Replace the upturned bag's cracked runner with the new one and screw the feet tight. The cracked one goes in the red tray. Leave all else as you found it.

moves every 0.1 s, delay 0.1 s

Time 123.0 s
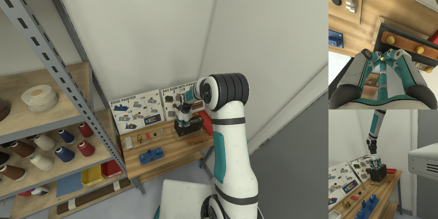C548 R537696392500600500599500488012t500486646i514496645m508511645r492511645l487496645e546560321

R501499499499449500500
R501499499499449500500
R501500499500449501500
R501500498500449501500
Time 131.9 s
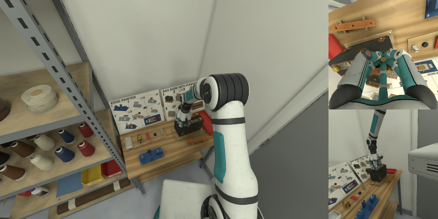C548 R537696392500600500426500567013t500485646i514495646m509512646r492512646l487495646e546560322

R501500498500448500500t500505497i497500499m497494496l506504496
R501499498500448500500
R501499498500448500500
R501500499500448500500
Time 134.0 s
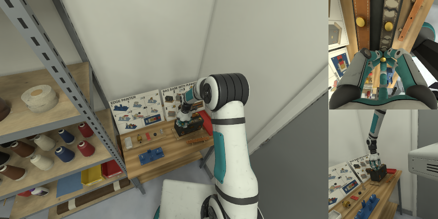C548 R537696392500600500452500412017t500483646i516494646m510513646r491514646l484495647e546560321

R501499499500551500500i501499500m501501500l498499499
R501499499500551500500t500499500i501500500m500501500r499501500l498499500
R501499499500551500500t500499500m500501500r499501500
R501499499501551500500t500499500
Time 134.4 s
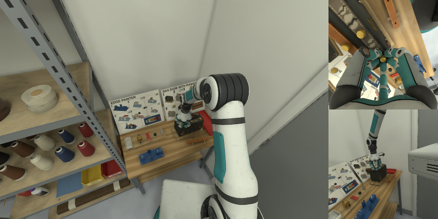C548 R537696392500600500404500471022t500481646i518494646m511515646r489516646l481494646e546560322

R501499499501551500500m501502500
R500499499500551500500i501500500m501501500
R500498499500551501500i501500501m500501501
R501499499500550501500
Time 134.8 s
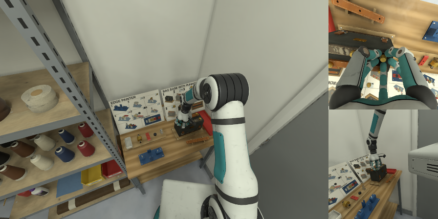C548 R537696392500600500411500546024t500480646i519494646m512516646r488516646l481494646e546560321

R502499499500550500500
R501499499500551500500
R500499499500551500500
R501499499500551500500
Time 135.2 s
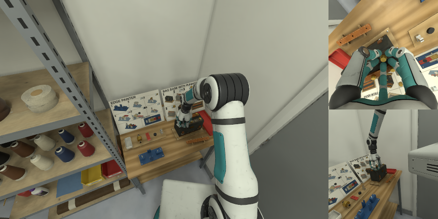C548 R537696392500600500468500595024t500480646i520494647m512517647r488516646l481494646e546560321

R501499499500551500500
R501499499500551500500
R501499499500551500500
R501499499500551500500
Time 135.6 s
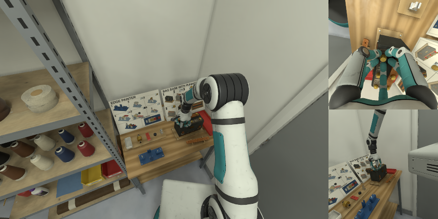C548 R537696392500600500543500590024t500480646i520494647m512517647r488516646l481494646e546560322

R501499498501550500500
R501499498501550500500
R501499499500551500500
R501499500500551501500
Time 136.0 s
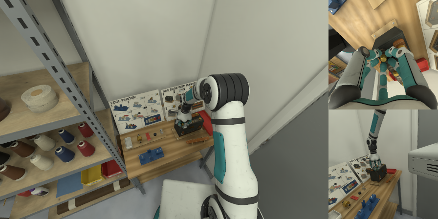C548 R537696392500600500594500535024t500480646i520494647m512517647r488516646l481494646e546560321

R501499499500551500500
R501499498500551500500
R500499499501551500500
R501499499500551500500
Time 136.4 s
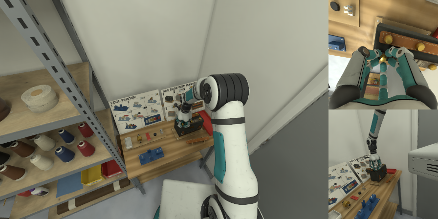C548 R537696392500600500591500459024t500480646i520494647m512517647r488516646l481494646e546560322

R501499499500550500500
R501499499500549500500
R501499498500534500500
hold
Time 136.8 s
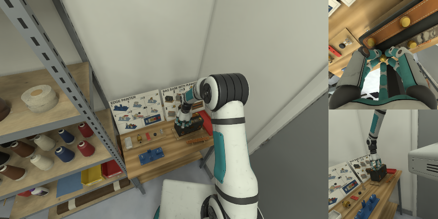C548 R537696392500600500541500409024t500480646i520494647m512517647r488516646l481494646e546560322

hold
hold
Rt500502500i497501500m498497500r501498500l502501500
Rt500504500i495502500m497495500r502496500l504501500
R500498500500499500500t500504500i495502500l504501500
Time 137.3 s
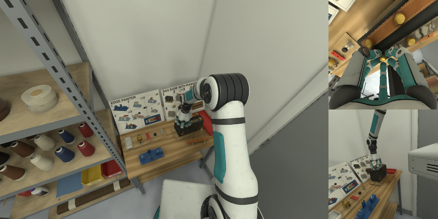C548 R537696392500600500537500407022t500481646i519494647m511516647r489516646l482494646e546560322

R500498500500495500500t500504500i495501499r503496500l505501500
R501499499501477500500t500502499i496501498m497496498r502497498l504501498
R501499498501459500500t500502498i495502496m496495496r503496497l504502497
R501499499500450500500t500502498i495502497m497494496l504502497
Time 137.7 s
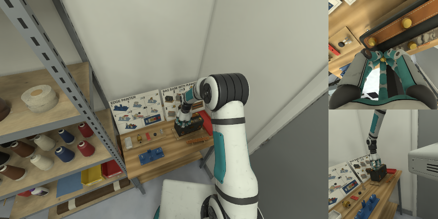C548 R537696392500600500558500418015t500484646i515495647m509513647r490512646l486495646e546560321

R501499499500448500500t500503499i494502497m497494497r504497498
R501499499500448500500t500504499i493501497m497494497r504497498l505503498
R501499499500448500500
R501499499500448500500t500503498l505503497
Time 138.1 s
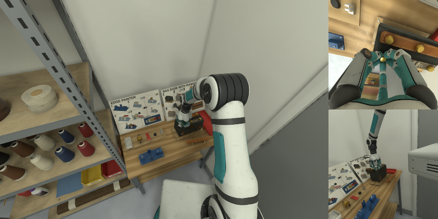C548 R537696392500600500598500483014t500485646i514496646m508512646r491512646l486495646e546560321

R501499499500449500500
R501499499500449500500
R501499499500448500500
R501499499500448500500
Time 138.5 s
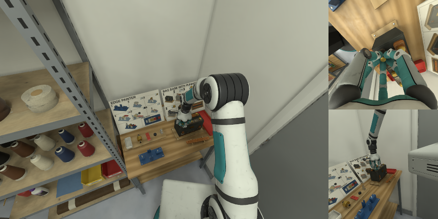C548 R537696392500600500582500557014t500485645i514495646m508512646r491512646l486495646e546560321

R501499499500448500500
R501499499500448500500
R501499499500448500500
R501499499500448500500
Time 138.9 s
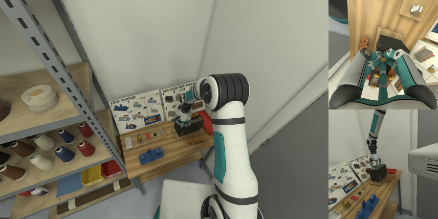C548 R537696392500600500517500598014t500485645i514495646m508512646r491512646l486495646e546560321

R501499499500448500500
R501499499500448500500
R501499499500448500500
R501499499500449500500
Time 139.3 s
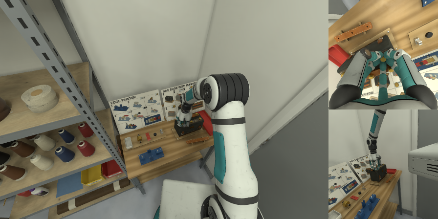C548 R537696392500600500442500582014t500485645i514495646m508512646r491512646l486495645e546560321

R501499499500449500500
R501499499500448500500
R501499499500448500500
R501499499500448500500m498493496
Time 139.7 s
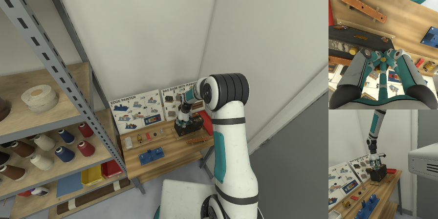C548 R537696392500600500402500518014t500485645i514495646m508512646r491512646l486495645e546560322

R501499499501448500500
R501499499501448500500i493502496l504502497
R501499499500448500500l504501498
R501499499500448500500m497494497
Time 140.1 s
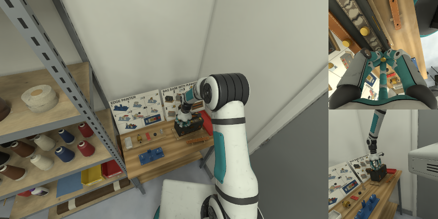C548 R537696392500600500418500443014t500485645i514495646m509512646r491512646l486495645e546560321

R501499499500448500500
R501499499500449500500
R501499499500462500500
R501499499501483500500l505502498
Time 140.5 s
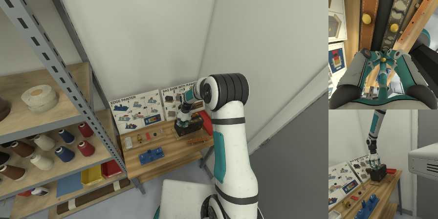C548 R537696392500600500480500402014t500485645i514495646m509512646r491512646l486495645e546560322

hold
hold
Rt500502499i495501498m498496498r503498498l503501498
R501500499500502500500t500501499i499500499m499499499r501499499l501500499
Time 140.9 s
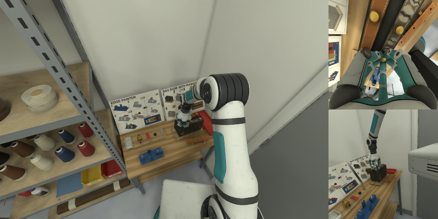C548 R537696392500600500487500401014t500485645i514495646m509512646r491512646l486495646e546560321

R501500499500507500500t500499500i501500500m501500500r500501500l499500500
R501499499500515500500m501500500r500501500
R501499499500530500500t500499500i501500500m501501500r499501500l499500500
R501499499500544500500t500499500l499499500
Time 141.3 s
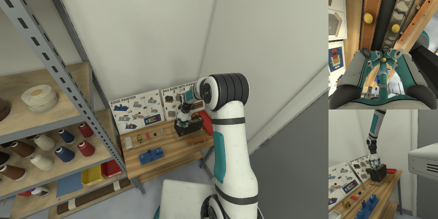C548 R537696392500600500470500405016t500484646i515495646m510513647r491513646l485495646e546560321

R501499499500550500500t500498500i502499500m501502500r498502500l498499500
R501499499500551500500l498499500
R501499499500551500500i502499500m501502500
R501499498500551500500t500498500i502499500m501502500l498499500
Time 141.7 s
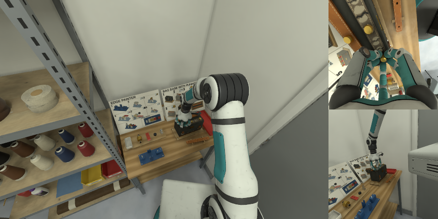C548 R537696392500600500413500450020t500482645i517494646m511514647r489515646l483494646e546560321

R501499498500551500500t500498501m501502500r499501501
R500499499501550500500t500498501i502500501l498500501
R500499499501550500500
R501499499500551500500r500501500
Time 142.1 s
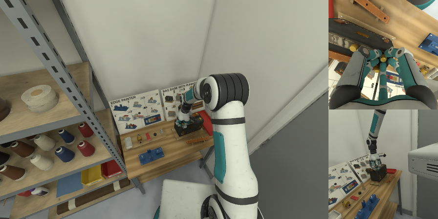C548 R537696392500600500403500524024t500480646i519494646m512516647r488516647l481493646e546560321

R501499499500551501500
R501499499500551501500
R501499499500551500500
R501499499500551500500
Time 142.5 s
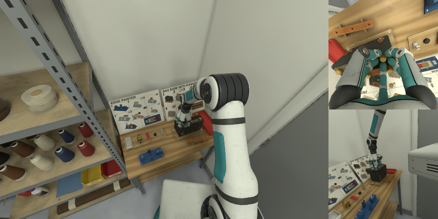C548 R537696392500600500448500585025t500480646i520494647m512517647r488517647l480494647e546560321

R501499499500550500500
R501499499500550500500
R501499499500551500500
R501499499500551500500
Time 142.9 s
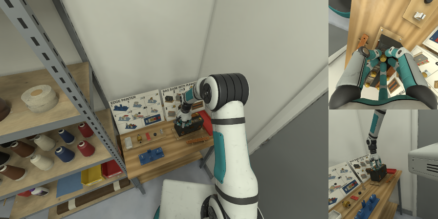C548 R537696392500600500521500598025t500480646i520494647m512517647r488517647l480494647e546560322

R501499499500551500500
R501499498500551500500
R501499498501551500500
R501499499501550500500
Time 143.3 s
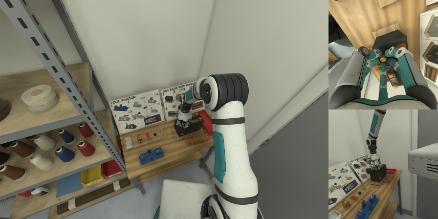C548 R537696392500600500584500555025t500480646i520494647m512517647r488517647l480494647e546560322

R501499499500550500500
R501499499500551500500
R501499499500551500500
R501499499501551500500
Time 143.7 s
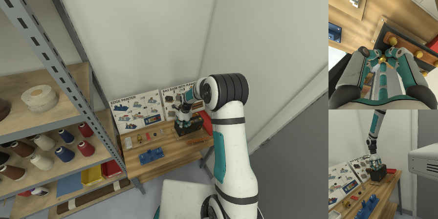C548 R537696392500600500598500481025t500480646i520494647m512517647r488517647l480494647e546560322

R501499499501551500500
R500499498500550500500
R500499499500550500500
R501499499500538500500
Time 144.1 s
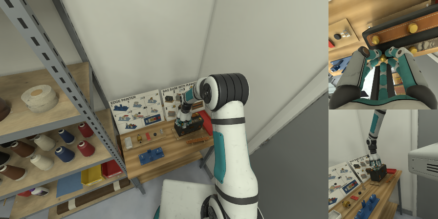C548 R537696392500600500558500418025t500480646i520494647m512517647r488517647l480494647e546560322

R501499499500517500500
hold
hold
R501499498t500502500i497501500m499498500r501498500l502501500
Rt500505500i494502500m497496500r503496500l505502500
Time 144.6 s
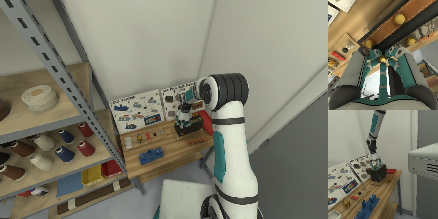C548 R537696392500600500536500407025t500480646i520494647m512517647r488517647l480494647e546560322

R501498499501498500500l505502500
R501498499501495500500t500505500m497496500r503496500l505501500
R501499499500478501500t500503498i494502497m497496497r503496497l505501497
R501499499500458500500t500505497i491503495m495494496r505494496l508503495
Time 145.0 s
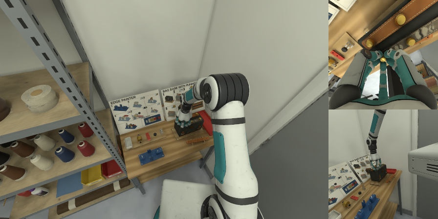C548 R537696392500600500539500408016t500484647i515495648m509513647r490513647l484495647e546560321

R501499499500450500500i491502495m496494496
R501498498500448500500m497495497
R501498498500448500500r504495497
R501498498500448500500
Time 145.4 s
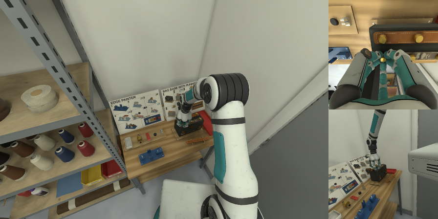C548 R537696392500600500589500455014t500485646i514496647m508512646r491512646l485495646e546560321

R501498499500448500500i492501496
R501498499500448500500
R501498498500448500500
R501498498500449500500
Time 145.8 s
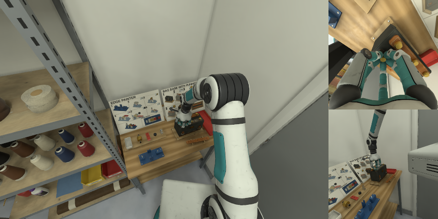C548 R537696392500600500595500531014t500485646i514496647m508512646r491512646l486495646e546560321

R501498499500449500500
R501498499500448500500
R501499499500448500500
R501499499500448500500
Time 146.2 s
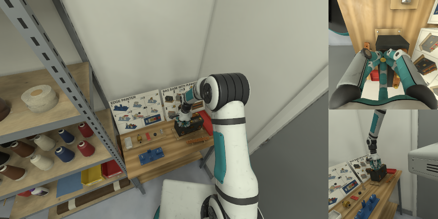C548 R537696392500600501545499589014t500485646i514496647m509512646r491512646l485495646e546559321

R501499499500448500500
R501499499500448500500
R501499499500452500500
R501499499500463500500
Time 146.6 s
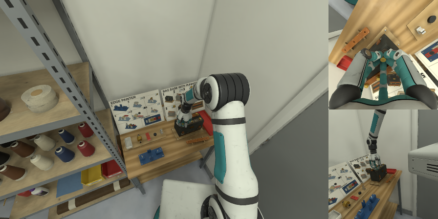C548 R537696392500600500469500595014t500485646i514496647m509512646r491512646l485496646e546560321

R501499499500476500500
R501499499500488500500
hold
hold
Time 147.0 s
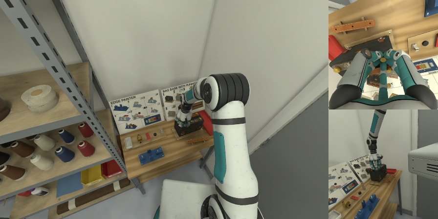C548 R537696392500600500434500575014t500485646i514496647m509512646r491512646l485496646e546560321

R501494498
R500489498
R495483494500502500500
R488481487500505500500
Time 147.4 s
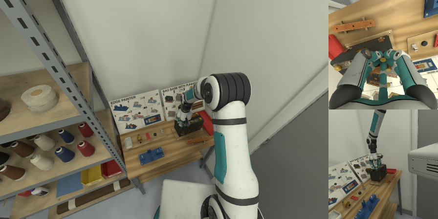C548 R537694392500600500434500575014t500485646i514496647m509512646r491512646l485496646e546558320

R476485477500508500500m498495498r503494497l506502497
R466493469500511500500
R462503465500513500500
R464512467500513500500
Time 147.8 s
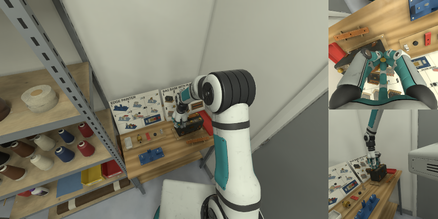C548 R526688383500600500443500582014t500485646i514495647m509512646r491512646l485495646e542552313

R473527475499512500500
R485542484499511501500
R494551493500507501500
R499553498
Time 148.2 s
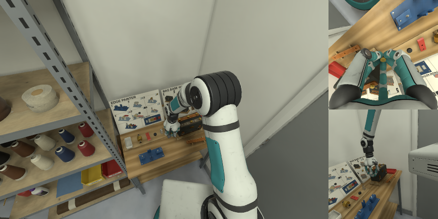C548 R512699372501600500461500592014t500485646i514495647m509512646r491512646l485495646e531555314

R501552499
R501549498
R501541498
R501532499i493502496m497496497
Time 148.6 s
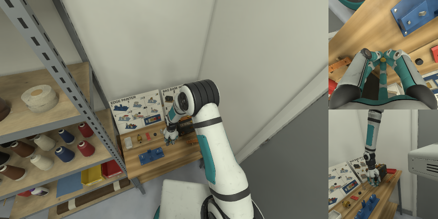C548 R514723372500600500462500592014t500485646i514495647m509511646r491512646l485495646e530570326

R501520499
R501511499
R500504499
hold
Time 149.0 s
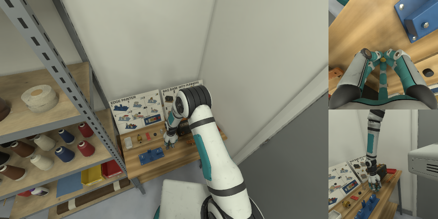C548 R514734372500600500461500592014t500485646i514496646m509512646r491512646l485495646e529579330

R501499499
hold
Rt500503498i494502497m498497498r502496497l505501498
Rt500501499i498501499m499499499r501498499l502500499
R501499499500501500500t500499500i501500500m501500500r500501500l499500500
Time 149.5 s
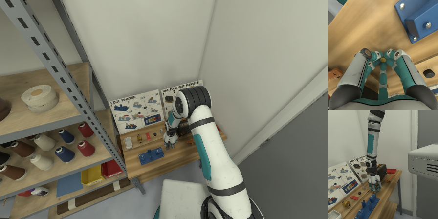C548 R514734372500600500461500592014t500485646i514496646m509512646r491512646l485495647e529579331

Rm501500500
R500498499500501500500t500499500i501499500m501501500r499501500
R500493499t500499500i501499500l499500500
R501487499t500497500i503499500m502503500r498502500l497499500
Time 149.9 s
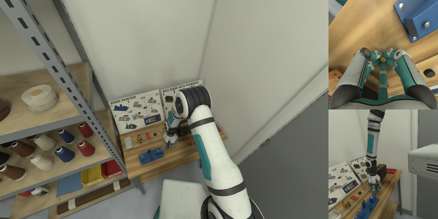C548 R514734372500600500463500593017t500483646i515495647m510513646r490513646l484495647e528579331

R501477499t500496500i504499500m502503500r497503500l496499500
R501467499i505499500m502504500r498504500l496499500
R501457499t500498500
R501452499i502499500
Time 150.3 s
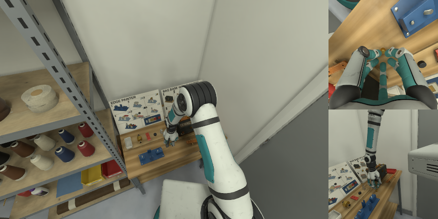C548 R514722372500600500463500593025t500479646i519494647m512516646r488516646l480494647e530571327

R501454499500501500500m501501501
R501459499500504500500t500499501
R501465499499516500500
R502469500499531500500
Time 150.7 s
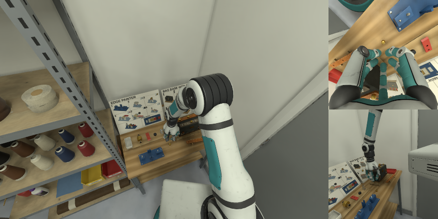C548 R514703372500600501468499595027t500478647i521493647m513518647r488518646l479494647e533558317

R505471503500543500500
R509472505500550500500
R516477508500553500500
R521484512500553500500
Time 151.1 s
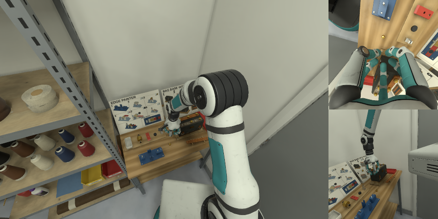C548 R517691374500600500534500594028t500478647i521493647m513518647r488518646l479494647e537551311

R523491515500553500500
R525495516500553500500
R526498515500553500500
R525499515500554500500
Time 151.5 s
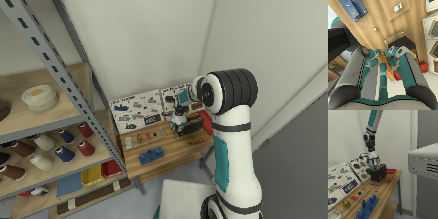C548 R527688381500600500591500541028t500478647i521493647m513518647r488518646l479494647e541551312

R525499515500554500500
R526499515501553500500
R526499515501553499500
R525499515500553499500
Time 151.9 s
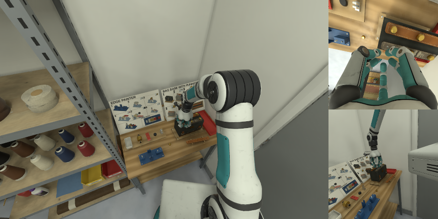C548 R538688388500600500592500461028t500478647i521493647m513518647r488518646l479494647e546553315

R525500516500553500500
R526501516500551500500
R525503515500539500500
R523506513501525500500
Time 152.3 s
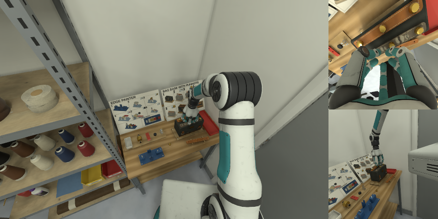C548 R548689395500600499539500408028t500478647i521493647m513518647r488518646l479494647e551557319

R516511509501512499500
R508515504
R503513500500500500500
R502508499
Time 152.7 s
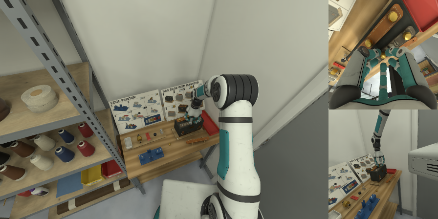C548 R554694399500600500524500403028t500478647i521493647m513518647r488518646l479494647e554562324

R501504499
hold
hold
hold
Rt500504500i497501500m498497500r501497500l503501500
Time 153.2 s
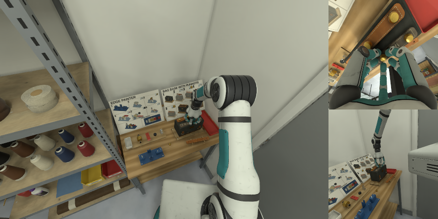C548 R554696399500600500524500403028t500478647i521493647m513518647r488518646l479494647e554563325

R501499498500499500500t500506500i495502500m497496500r502496500l505501500
Rt500506500m497495500l505501500
R501499499500498500500t500505500i495502500m497495500r503496500l505501500
R501499499500495500500t500502499i499500499m499499499r501500500l501500499
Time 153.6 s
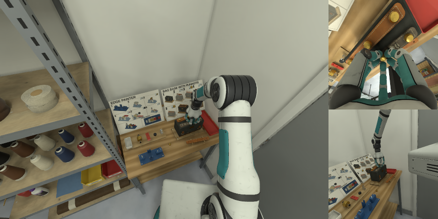C548 R554696399500600500525500403018t500484647i517495647m510514647r489514646l484495647e554563325

R501499499500490500500t500504497i495501497m497496497r503496497l505502497
R501499498500474500500t500505496i493502496m496494495r504495496l507502496
R501499498500457500500i494502497l506502497
R501499498500450500500m497496497
